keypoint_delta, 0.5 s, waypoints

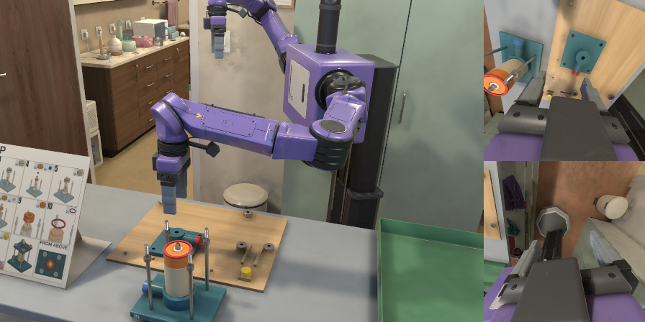R -79 277 1538, 0 100 0, -17 0 98, 94. L -141 503 887, 0 100 -1, 18 1 98, 68. Base. Camera 676, 1 41 91, 100 -3 0

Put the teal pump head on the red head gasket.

R500500500 L491597553508499499493500503
